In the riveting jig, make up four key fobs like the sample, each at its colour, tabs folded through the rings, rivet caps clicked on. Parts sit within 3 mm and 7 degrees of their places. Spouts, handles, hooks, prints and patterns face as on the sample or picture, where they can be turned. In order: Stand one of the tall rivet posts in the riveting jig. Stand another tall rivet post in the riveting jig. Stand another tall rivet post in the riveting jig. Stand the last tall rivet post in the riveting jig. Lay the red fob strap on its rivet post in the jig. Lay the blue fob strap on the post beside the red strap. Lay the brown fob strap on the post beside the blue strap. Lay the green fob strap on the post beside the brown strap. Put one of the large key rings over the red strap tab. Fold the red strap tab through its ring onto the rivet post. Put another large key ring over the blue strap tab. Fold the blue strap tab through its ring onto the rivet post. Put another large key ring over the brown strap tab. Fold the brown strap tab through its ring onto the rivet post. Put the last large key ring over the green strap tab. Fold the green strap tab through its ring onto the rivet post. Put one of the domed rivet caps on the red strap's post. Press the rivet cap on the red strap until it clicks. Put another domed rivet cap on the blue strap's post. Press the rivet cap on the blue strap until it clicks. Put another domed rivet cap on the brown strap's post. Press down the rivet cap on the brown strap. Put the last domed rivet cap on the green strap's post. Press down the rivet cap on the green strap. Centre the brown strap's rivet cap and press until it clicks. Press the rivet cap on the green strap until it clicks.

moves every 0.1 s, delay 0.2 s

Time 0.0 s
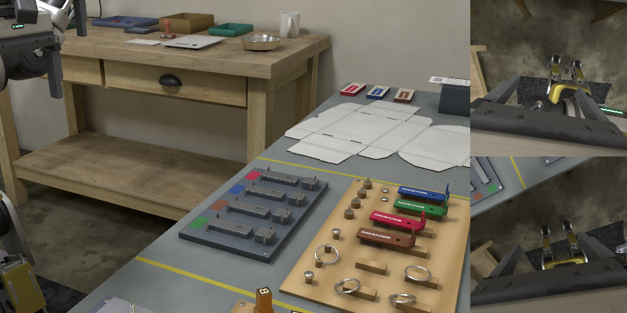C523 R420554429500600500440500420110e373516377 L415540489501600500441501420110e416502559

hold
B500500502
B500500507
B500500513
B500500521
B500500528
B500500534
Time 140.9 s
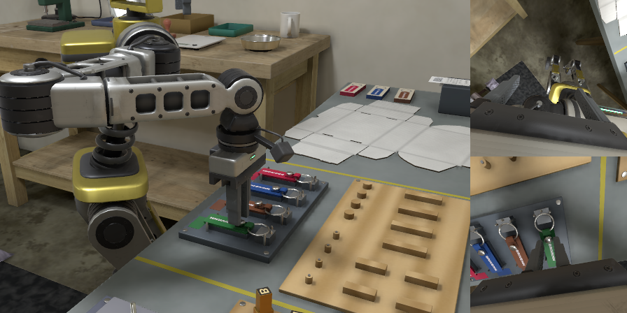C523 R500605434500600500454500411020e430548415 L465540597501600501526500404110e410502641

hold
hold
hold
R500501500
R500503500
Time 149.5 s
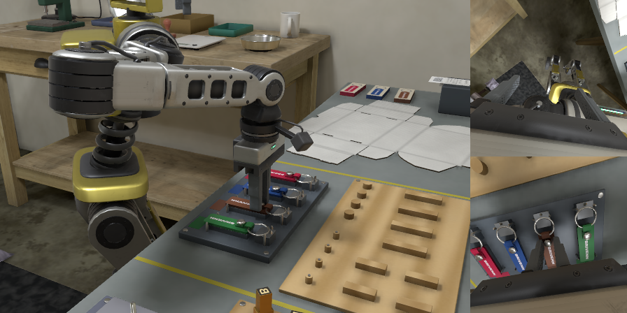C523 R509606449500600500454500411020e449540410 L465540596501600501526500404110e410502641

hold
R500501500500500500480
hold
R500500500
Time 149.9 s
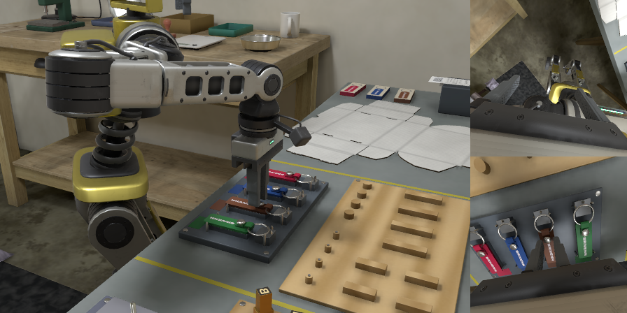C523 R509605450500600500454500411020e449540410 L465540597501600501526500404110e410502641

hold
R500500500
R500502500
R500504500
R500506500
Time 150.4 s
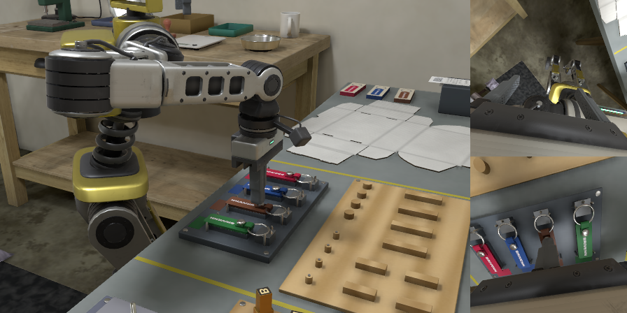C523 R509605450500600500454500411000e449540410 L465540597501600501526500404110e410502641

R500508500
R500511500
R500514500
R499515500
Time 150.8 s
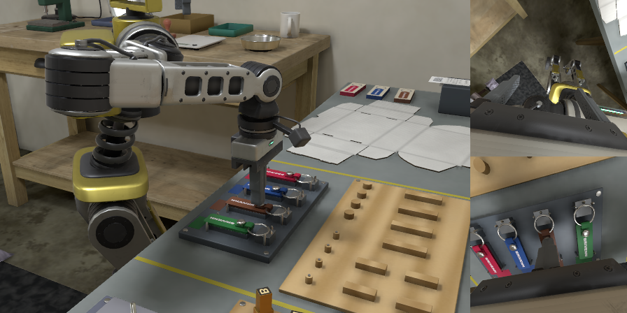C523 R509606450501600500454500411000e449540410 L465540597501600501526500404110e410502641

R499516500
hold
hold
R499509500
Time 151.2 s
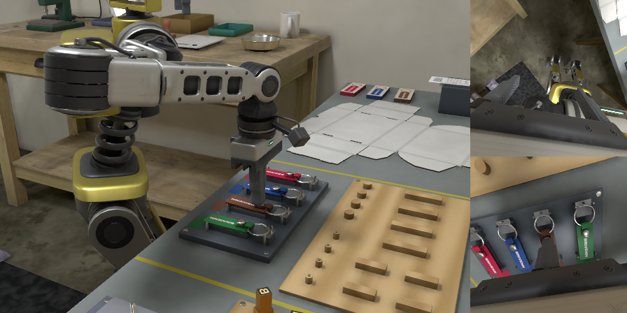C523 R509606450502600499454500411000e448540410 L464541597501600500526500404110e410502641

R499502499
R498493497e498503501
R496484493
R490485483
R485494472
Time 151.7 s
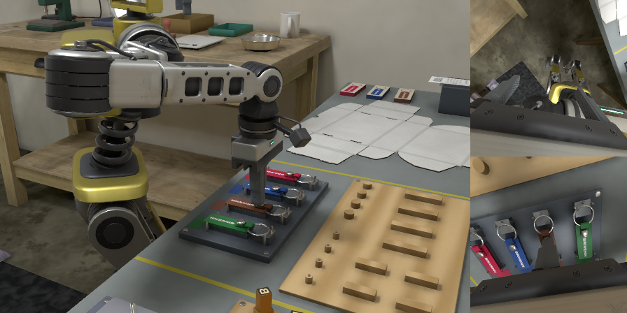C523 R508604449500600500454500411000e446541411 L465540596500600501526501404110e410502641

R483501468
R484505471
R489509481
R495512491e493504502
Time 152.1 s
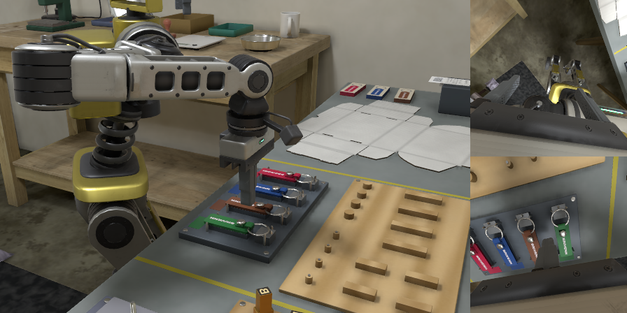C523 R502601437500600500454500411000e432538416 L465540596501600501526501404110e410502641

R499510497e500503500
R500507499e502500500
R500506500e501501499
R500508500e502500499
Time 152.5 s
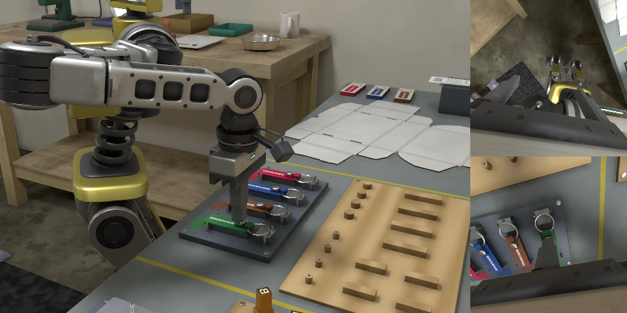C523 R500605434500600500454500411000e431539416 L465540596501600501526500404110e410502641

R500511500e504500499
R500514500e503502498
R500515500
R499516500
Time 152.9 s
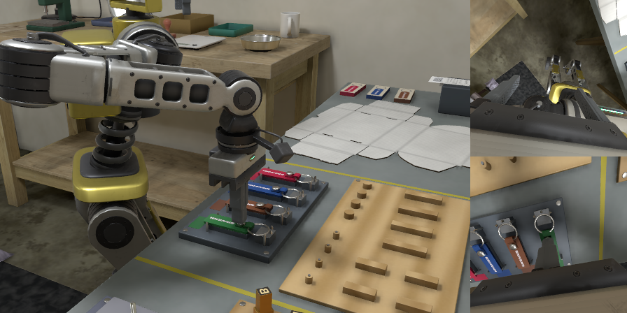C523 R500606434501600499454500411000e431539416 L465540597501600500526500404110e410502641

hold
hold
R500517500502500504500
R500517500503500505500
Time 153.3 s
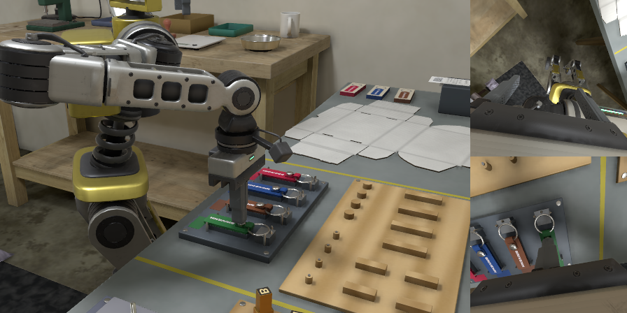C523 R500606434502600499454500411000e430539416 L464541597501600500526500404110e410502641

R500517500503500505500
R501518499503500504500
hold
hold
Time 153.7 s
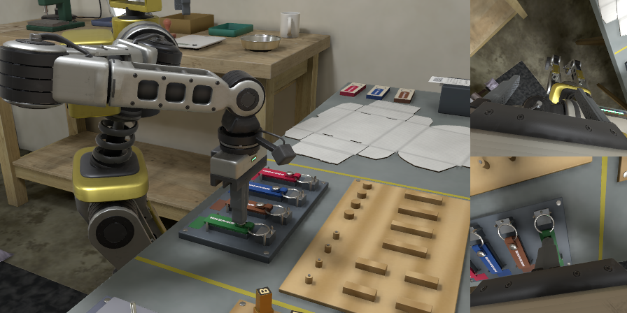C523 R500606434498600501454500411000e433539415 L464541597501600500526500404110e410502641

R500518500501500502500
hold
hold
R501518500500500500500
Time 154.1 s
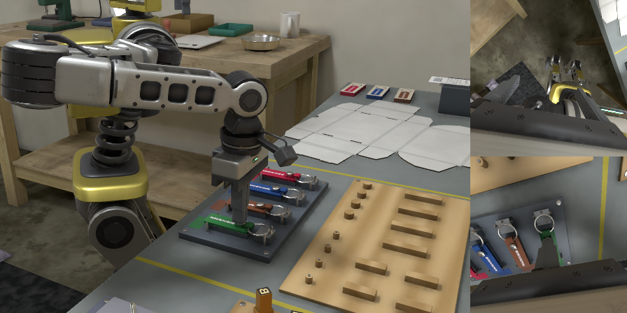C523 R500606434497600502454500411000e433539415 L464540597501600500526500404110e410502641

R501519501
R500519502501500500500
R498519501
R498519500
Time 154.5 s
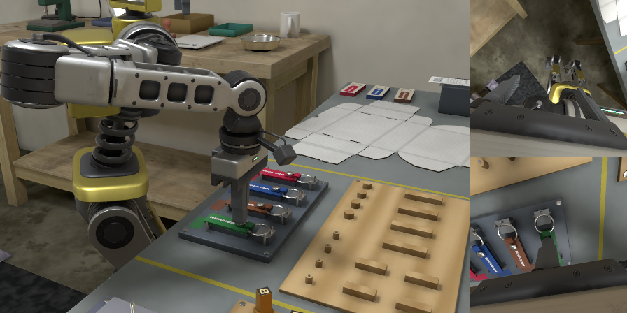C523 R500606434499600500454499411000e433539415 L464540597501600500526500404110e410502641

R498519499
R499519499
R499519500
hold
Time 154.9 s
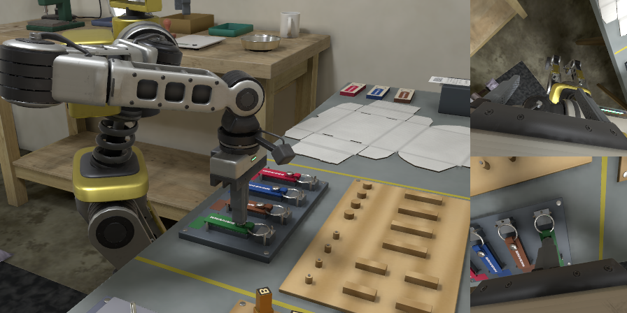C523 R500606434500600500454500411000e432539416 L464540597501600500526500404110e410502641

hold
R499513500500500501500
R499508500500500500500
R499504500500500500500
R499500500
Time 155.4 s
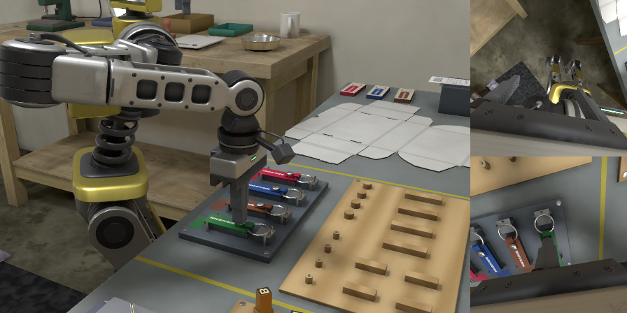C523 R500605434500600500454500411000e431539416 L465540597501600501526500404110e410502641

R500498500
R501497500500500500523
R502497500
R502498499
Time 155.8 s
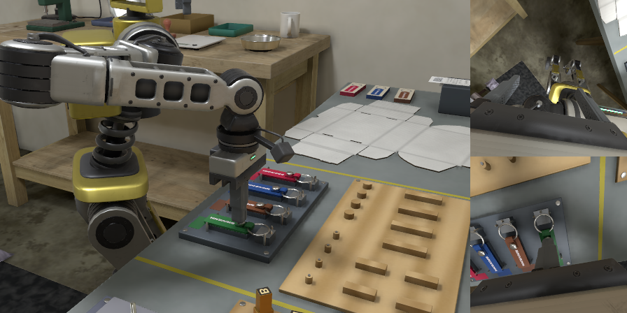C523 R500605434500600500454500411011e431538416 L465540596501600501526500404110e410502641

R502499499
hold
hold
hold
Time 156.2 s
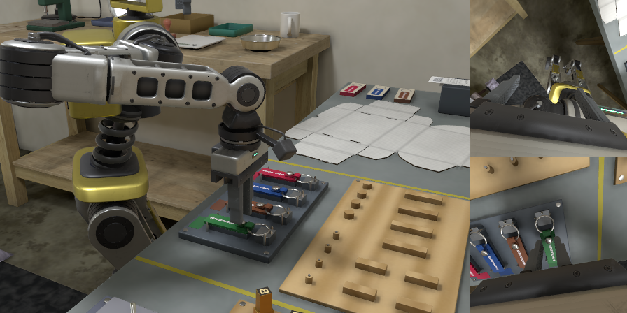C523 R501604433500600500454500411023e431538416 L465540597501600501526500404110e410502641

hold
R499505500
R499509500
R499508501
R500506501
hold
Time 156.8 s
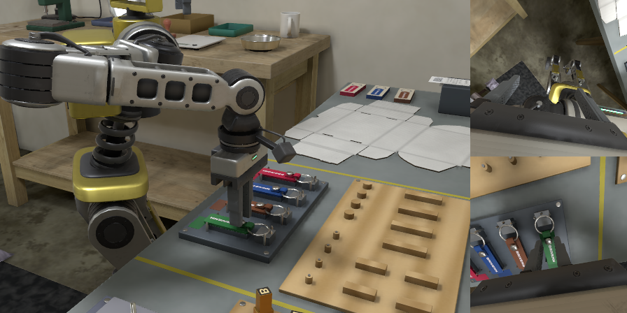C523 R501606433500600500454500411023e432538416 L465540597501600501526500404110e410502641

hold
hold
R500500500500499500486
hold
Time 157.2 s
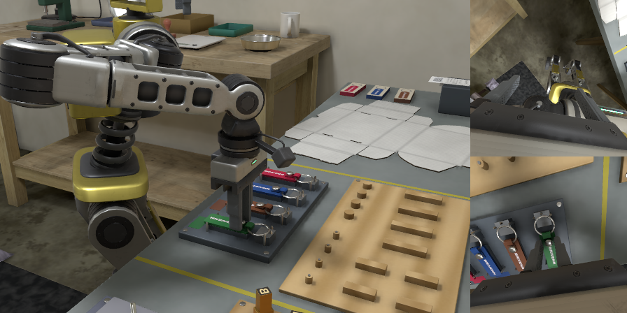C523 R501607433500600500454500411023e432538416 L465540597501600501526500404110e410502641

hold
hold
R500500500500500500495
R500498500
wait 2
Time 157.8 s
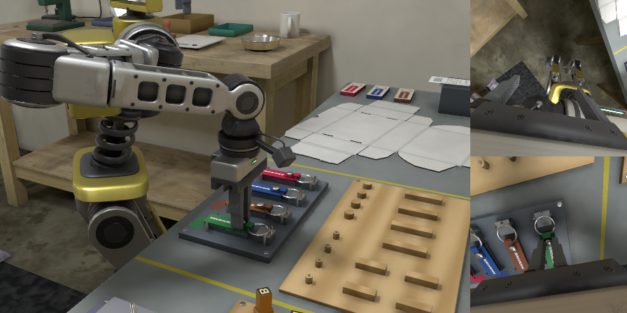C523 R501607434500600500454500411014e432538416 L465540597501600501526500404110e410502641

hold
hold
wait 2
R500501500
R500502500500500500510
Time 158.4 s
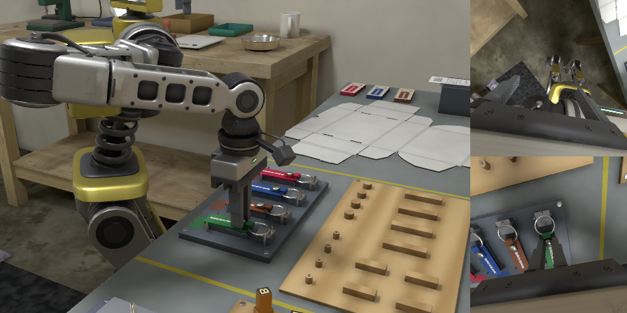C523 R501606433500600500454500411014e432538416 L465540597501600501526500404110e410502641

R500502500500500500504
hold
hold
hold
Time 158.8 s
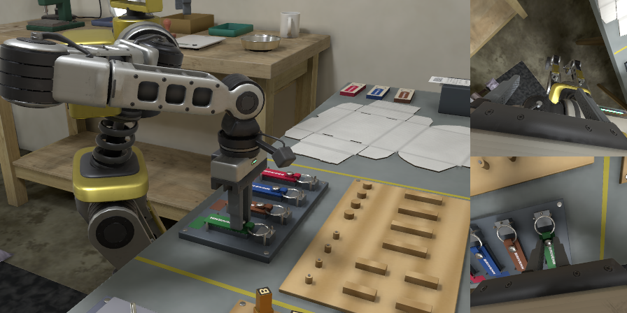C523 R501607433500600500454500411018e432538416 L465540597501600501526500404110e410502641

hold
R500499500
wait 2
R499500500500501501490
hold
R500500500500500500500
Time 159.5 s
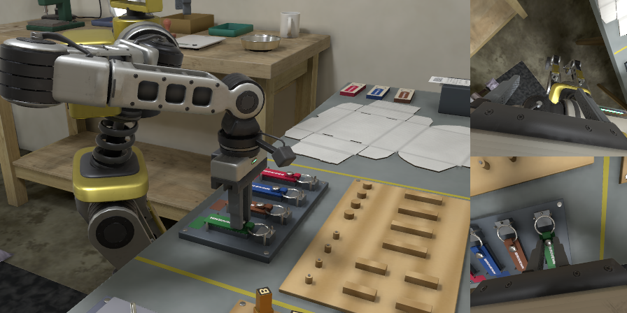C523 R500607433500600500454500411018e432538416 L465540597501600501526500404110e410502641

hold
hold
R500498500
R500497500500500500504
hold
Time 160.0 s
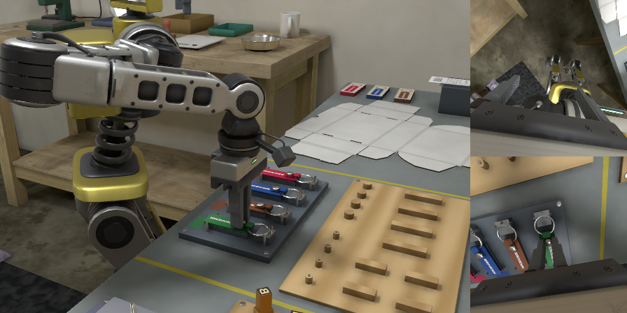C523 R500607434500600500454500411014e432538416 L465540597501600501526500404110e410502641

hold
hold
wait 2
R500493500e498504500
R500488500
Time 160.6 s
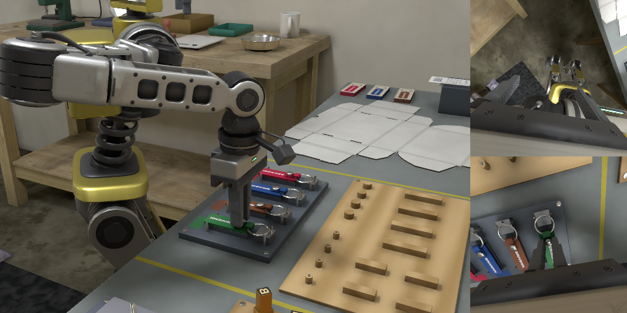C523 R500606433500600500454500411014e432538416 L465540597501600501526500404110e410502641

R500488500
R500491500
hold
hold
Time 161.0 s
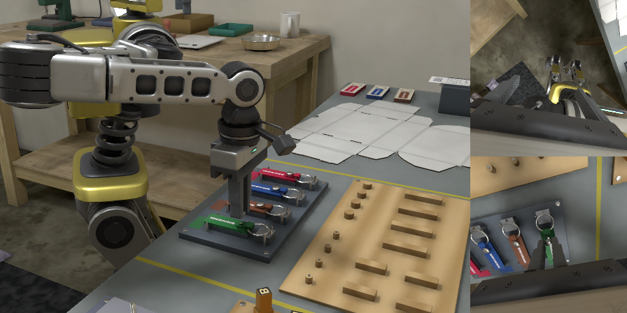C523 R500601433500600500454500411014e431539416 L465540597501600501526500404110e410502641

hold
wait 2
R500503500
R500506500
R500509500
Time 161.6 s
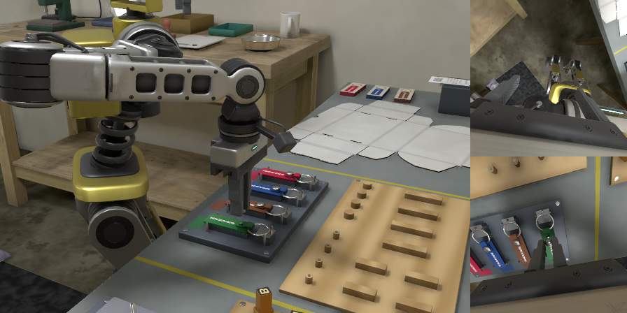C523 R500601433500600500454500411014e431539416 L465540597501600501526500404110e410502641

R499510500
R500510500
R500508500
R500505500
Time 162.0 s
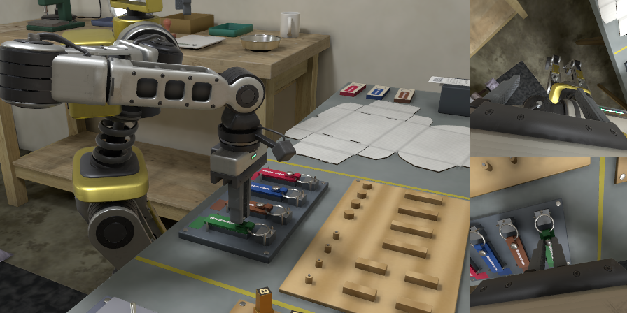C523 R500605433500600500454500411014e431539416 L465540597501600501526500404110e410502641

R500502500
hold
hold
R500500500500500500510
R500500500500500500506
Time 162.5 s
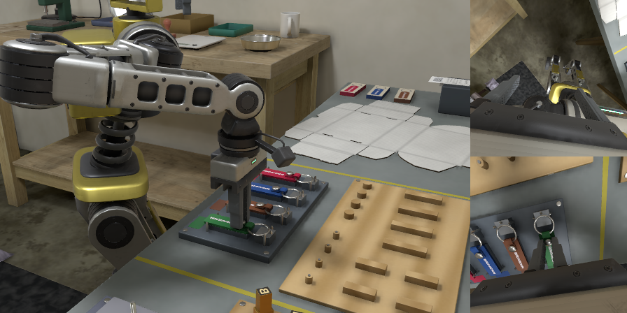C523 R500607433500600500454500411014e432538416 L465540597501600501526500404110e410502641

hold
hold
hold
hold
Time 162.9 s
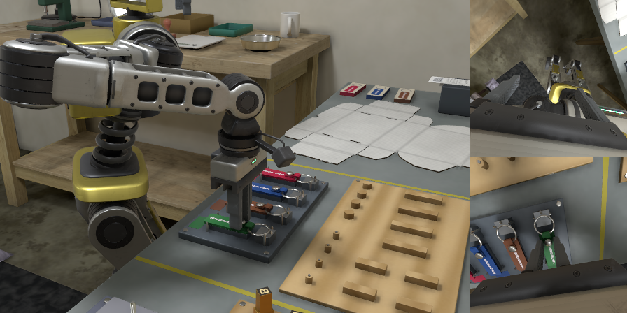C523 R500607433500600500454500411020e432538416 L465540597501600501526500404110e410502641

R500497500
R499494500
R499495500
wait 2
R501500500500500500480
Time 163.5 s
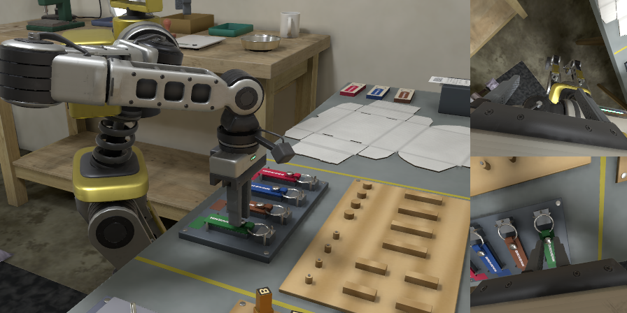C523 R500605433500600500454500411020e431538416 L465540597501600501526500404110e410502641

hold
R500500500
hold
hold
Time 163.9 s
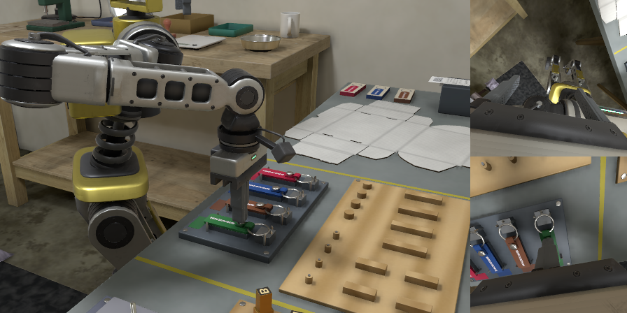C523 R500605433500600500454500411000e431538416 L465540597501600501526500404110e410502641

R500502500
R500504500
R500506500
R500508500501500501500
R500511500
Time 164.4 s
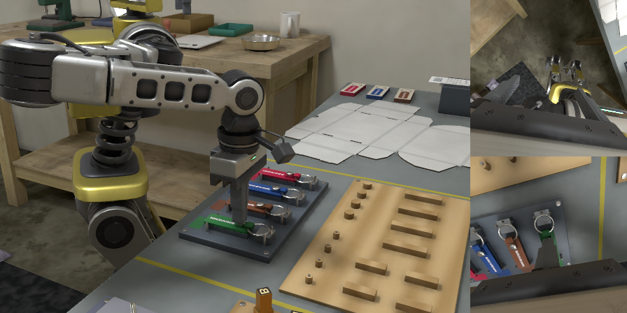C523 R500605434500600500454500411000e431538416 L465540597501600501526500404110e410502641

R499514500
R499516500
R499517500501500502500
hold
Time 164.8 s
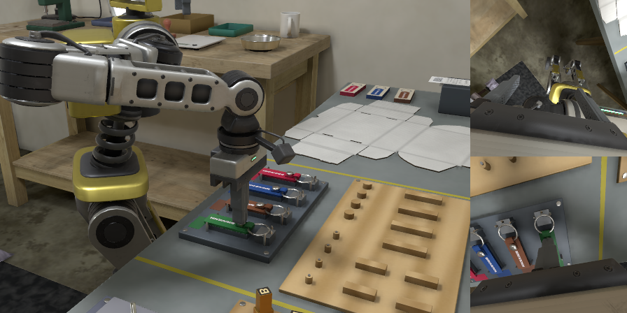C523 R500606434501600500454500411000e432538416 L464540597501600500526500404110e410502641

hold
R499519500
R499520500
R499521500
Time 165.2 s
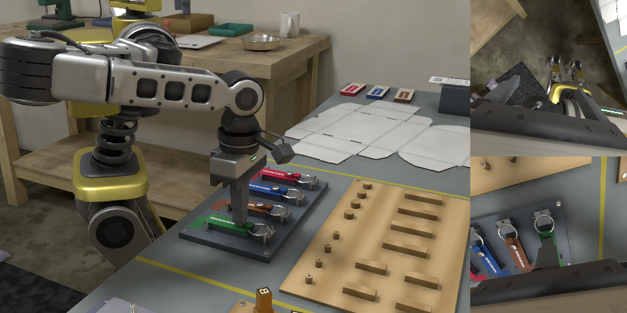C523 R500606434500600500454500411000e432538416 L464541597501600500526500404110e410502641

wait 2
R499518500
R499515500
Re503504498
R499514500
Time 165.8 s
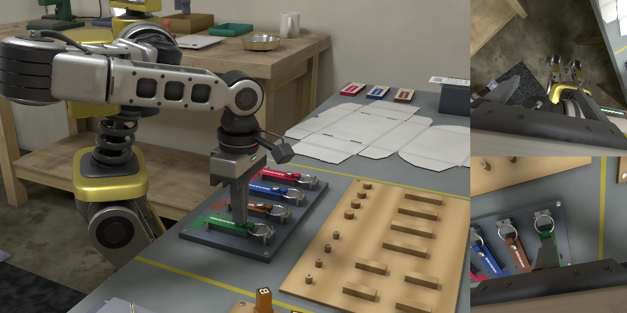C523 R500606434500600500454500411000e432538416 L464541597501600500526500404110e410502641

hold
hold
R499513500
R499512500
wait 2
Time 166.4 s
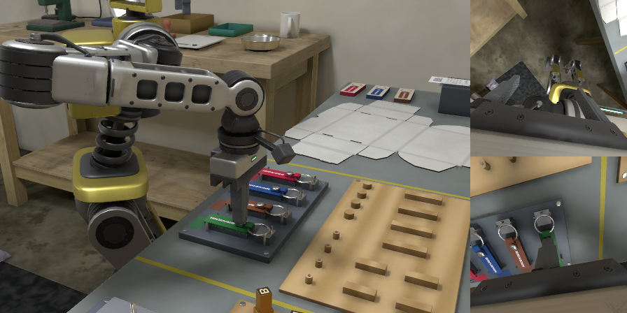C523 R500606434500600500454500411000e432539416 L465540597501600500526500404110e410502641

R499511500
R499510500
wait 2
R499508500500500500500
hold
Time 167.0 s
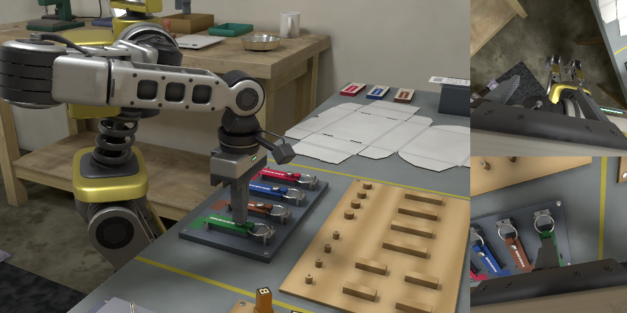C523 R500606434500600500454500411000e432539416 L465540597501600500526500404110e410502641

hold
R500507500
hold
hold
